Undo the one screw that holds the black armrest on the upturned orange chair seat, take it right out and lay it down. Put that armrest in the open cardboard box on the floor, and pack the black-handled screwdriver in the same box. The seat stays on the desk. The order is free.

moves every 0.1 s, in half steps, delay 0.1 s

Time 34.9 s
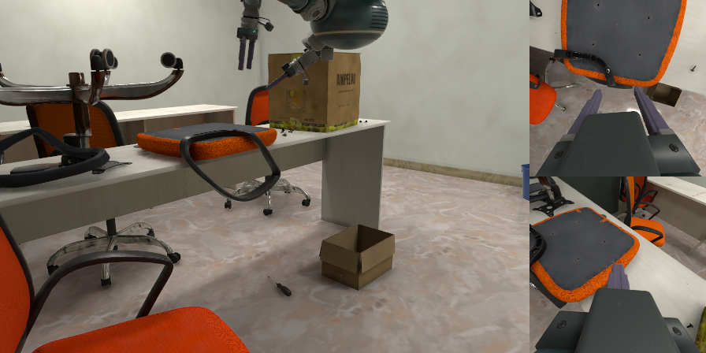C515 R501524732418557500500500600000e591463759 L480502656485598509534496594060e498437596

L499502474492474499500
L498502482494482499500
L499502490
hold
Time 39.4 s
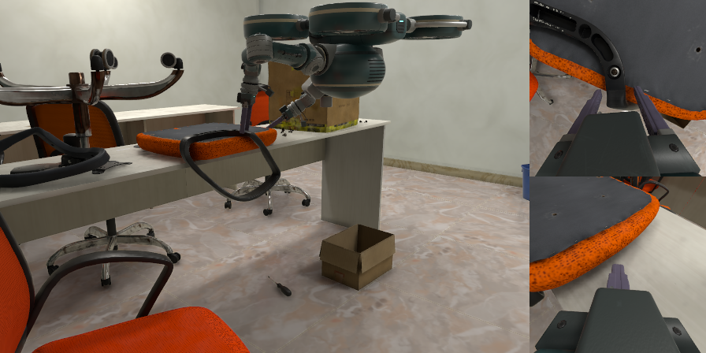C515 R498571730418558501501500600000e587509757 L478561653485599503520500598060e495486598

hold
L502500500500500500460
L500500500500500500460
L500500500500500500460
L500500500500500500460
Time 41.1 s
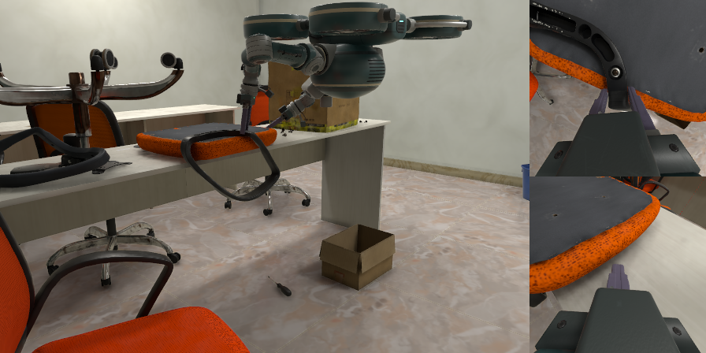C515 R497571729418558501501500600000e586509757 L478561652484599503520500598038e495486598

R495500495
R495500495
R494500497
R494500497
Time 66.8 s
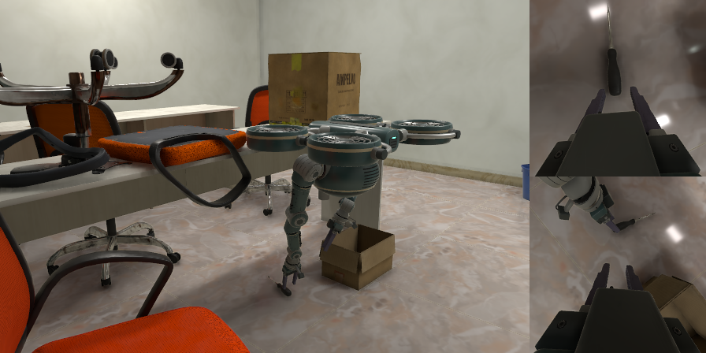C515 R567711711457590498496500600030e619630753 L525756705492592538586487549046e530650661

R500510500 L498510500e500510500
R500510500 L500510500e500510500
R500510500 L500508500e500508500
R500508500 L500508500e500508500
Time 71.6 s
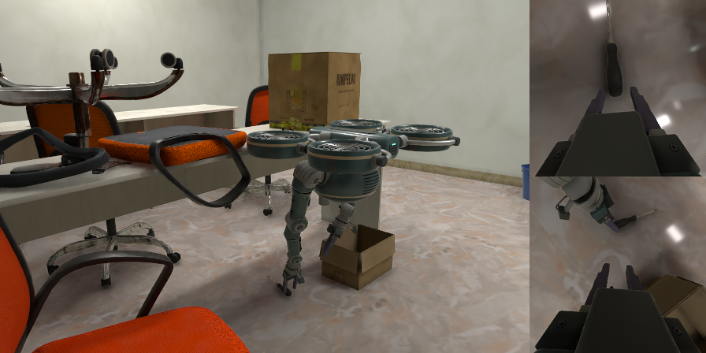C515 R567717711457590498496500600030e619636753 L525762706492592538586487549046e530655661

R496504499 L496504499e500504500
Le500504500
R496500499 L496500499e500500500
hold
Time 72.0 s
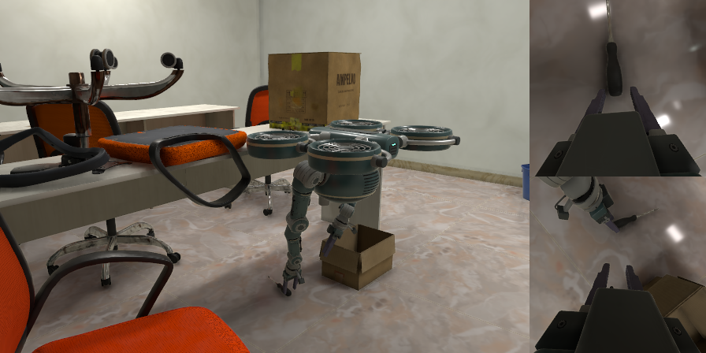C515 R567718711457590498496500600030e619636753 L525762705492592538586487549046e530655661

L496500499e500500500
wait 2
L496498499e500500500
R496490499500500500500e500490500 L496490499500500500500e500492500
R496482499e500482500 L496482499e500484500
R496476499e500476500 L494476499e500478500
Le500486500
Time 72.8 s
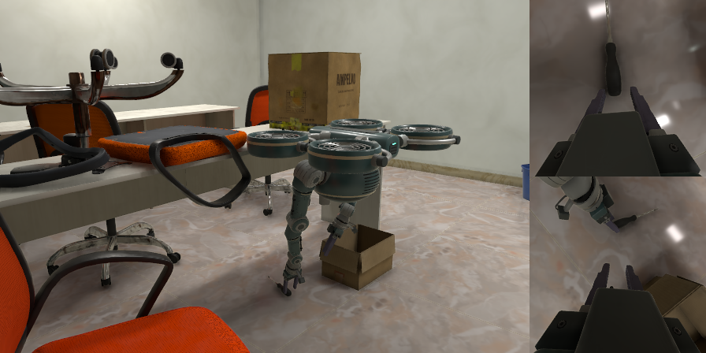C515 R568715711457590498496500600030e619634753 L526760706493592538586487549046e530653660

R492496499
hold
hold
hold
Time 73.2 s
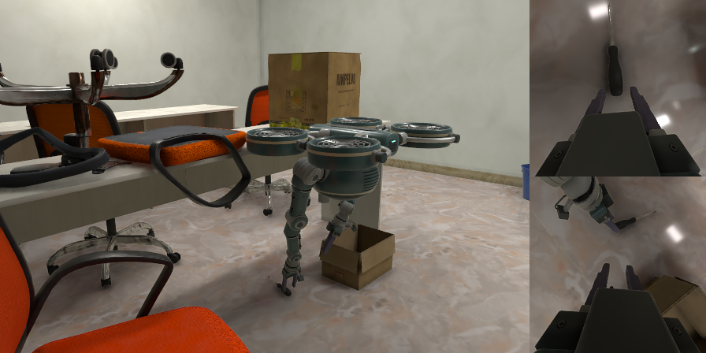C515 R567714711457590498496500600030e619633753 L525759705492592538586487549046e530652660

R500496500 L500496500e500496500
R500486500e500486500 L500486500e500486500
R500478500e500476500 L500476500e500476500
R500478500e498478500 L500476500e502476500
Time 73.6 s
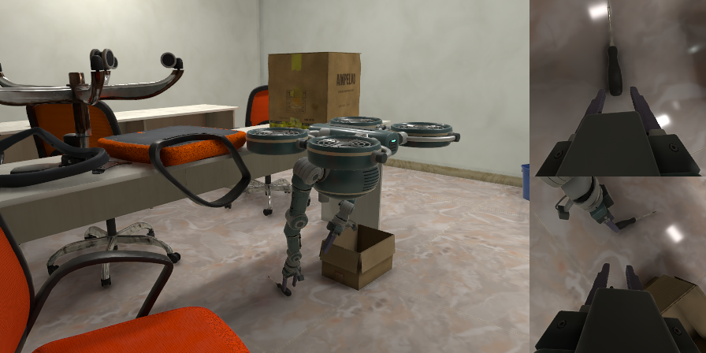C515 R567712711457590498496500600030e619630753 L525757705492592538586487549046e530650660

hold
hold
hold
hold
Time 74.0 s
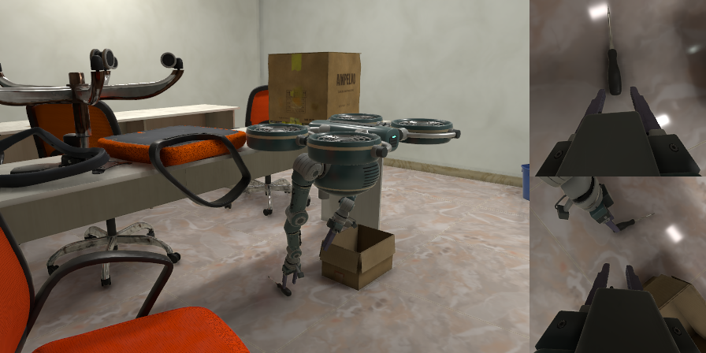C515 R567710711457590498496500600030e619629753 L525755705492592538586487549046e530648660

hold
E497502
E483513
E459532
E428556
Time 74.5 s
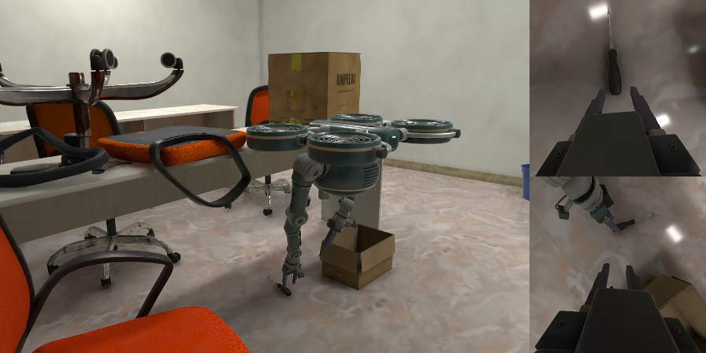C515 R567710711457590498496500600030e619629753 L525755705492592538586487549046e530648660

E397580
E370601
E350618
E335630
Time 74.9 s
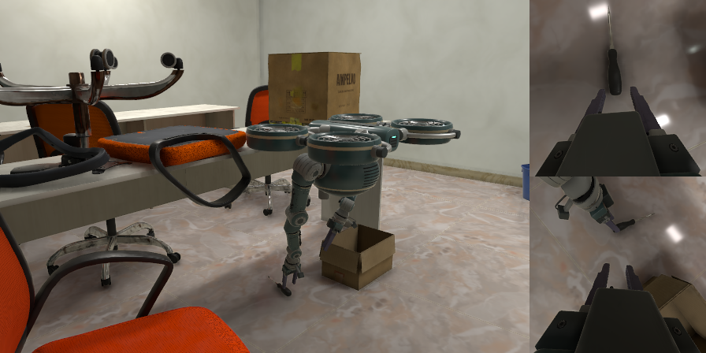C515 R567710711457590498496500600030e619629753 L525755705492592538586487549046e530648660

E329635
E330633
E340626
E358612
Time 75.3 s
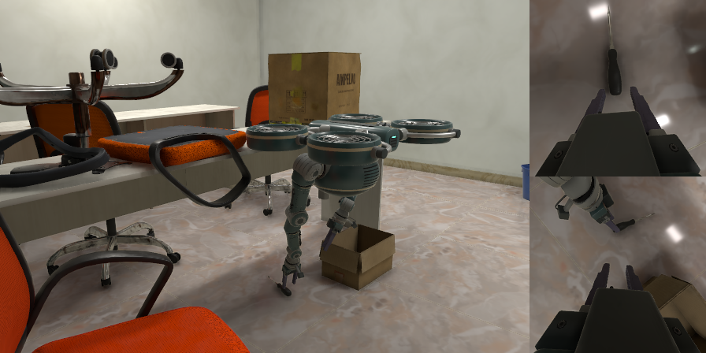C515 R567710711457590498496500600030e619629753 L525755705492592538586487549046e530648660

E382593
E411570
E445543
hold
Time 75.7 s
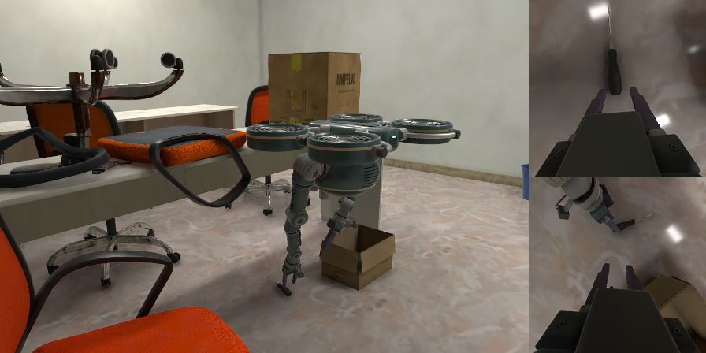C515 R567710711457590498496500600030e619629753 L525755705492592538586487549046e530648660

hold
hold
hold
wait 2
R518498509500494496510 L507498482496504500500
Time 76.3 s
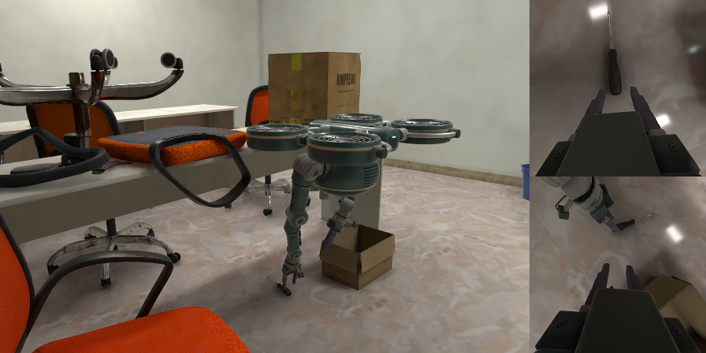C515 R567710711457590498496500600030e619629753 L525755705492592538586487549046e530648660

R539494519502488492500e530474513 L513496460492508502500
R565490534502480486500e558460514 L520492433486512502500
R585488541505474482500e578448510 L527490415484514501500
R598486549505470480500e586440503 L533490399480516501500
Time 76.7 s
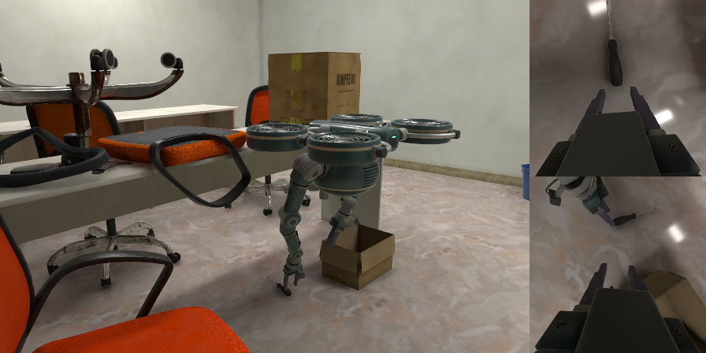C515 R576709716464593496487499599040e629622755 L527754696493594532589491544046e518648653

R604486551505468478500e582434497 L535488393478518501500
R606488553505470480500e578436486 L535488399478518501500
R604492553505472482500e573440478 L531490409480516499500
R606500553507474484500e567446472 L524492429484512499500
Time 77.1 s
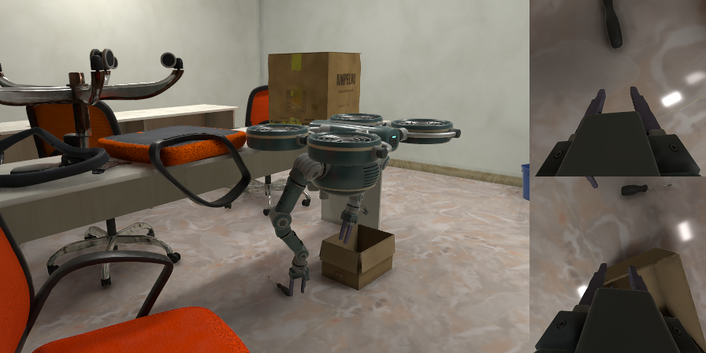C515 R596706726478597493467500594040e645609753 L534751676495598519594498534046e511646646

R604506555506476488500 L516494450490510500500
R604508555506478490500 L509498474
R602510557506478490500 L504500490498502500500
R602510557506478490500
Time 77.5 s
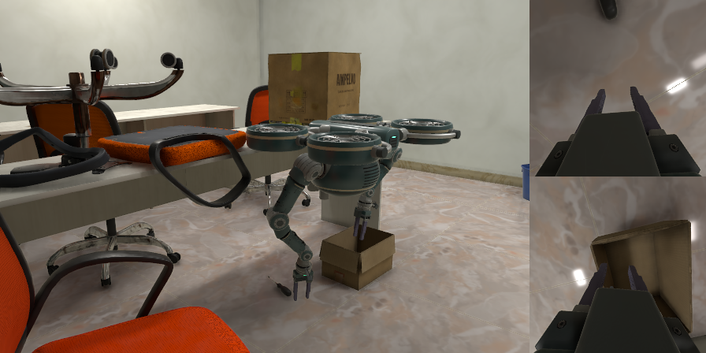C515 R617707737487599494452499588040e655600747 L537750667496599514596500529046e510646644

R602510557506478490500
R602508557506478490500
R602510555506480490500
R598510553506480490500
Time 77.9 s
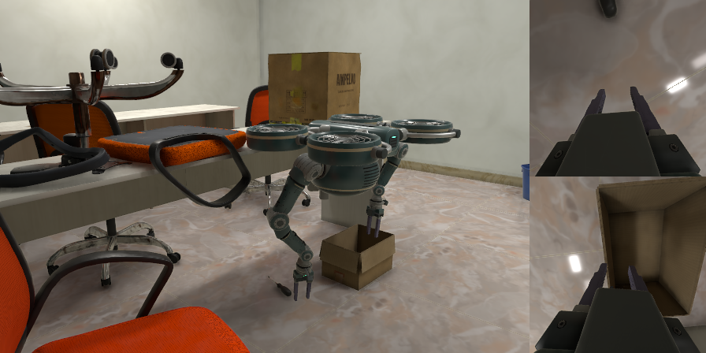C515 R638709748494600496440499580040e658596744 L537750667496599513596500529046e510646644

R588508549506482490500
R569506540506484492500
R549504530504490496500
R528502515502494498500
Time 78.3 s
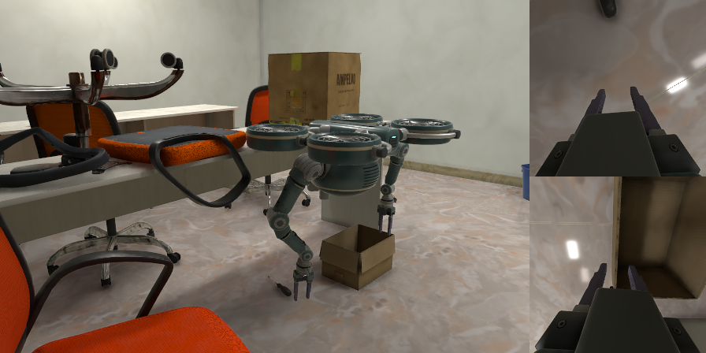C515 R654711757499600500432500573040e658597744 L537750667496599513596500529046e510646644

hold
hold
hold
R500516500500500500495
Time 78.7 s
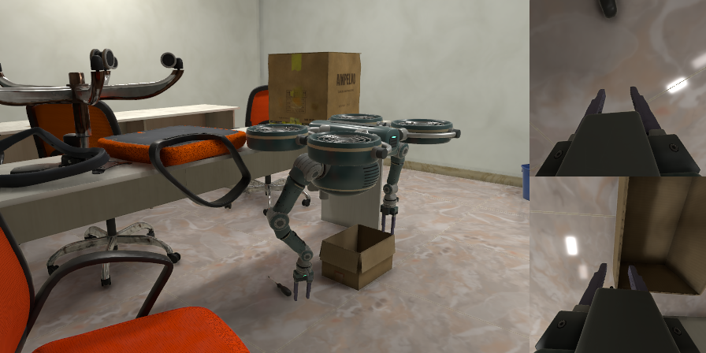C515 R656711758500600500431500572040e658597744 L537750667496599513596500529046e510646644

R500532502
R500546502
R500548502500498498500
R500548500
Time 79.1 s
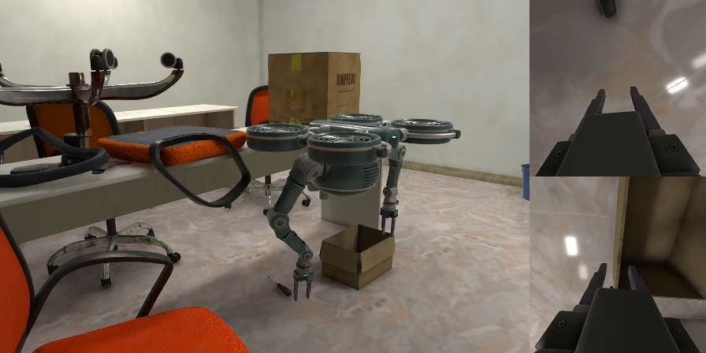C515 R656717758500600500431500572037e654604747 L537750667496599513596500529046e510646644

R500548502500498500495
R502542502
R504536500
R502520498
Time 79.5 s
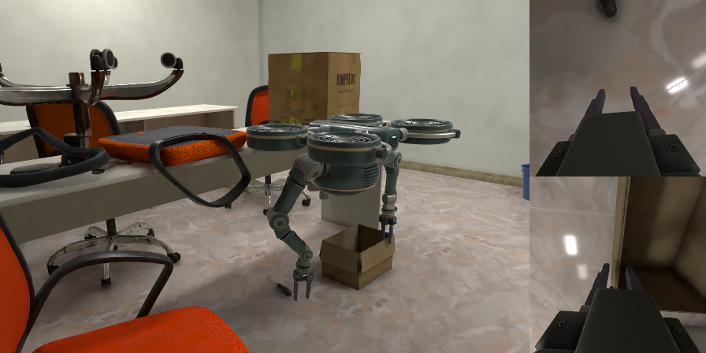C515 R656726758500600500430500571030e652613746 L537750667496599513596500529046e510646644

hold
hold
R500500502500500500495
hold
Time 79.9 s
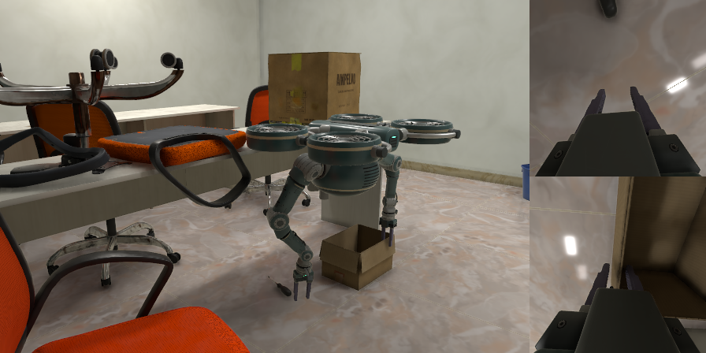C515 R656728758500600500430500571030e652614746 L537750667496599513596500529046e510646644

hold
hold
R500500500500500500495
hold
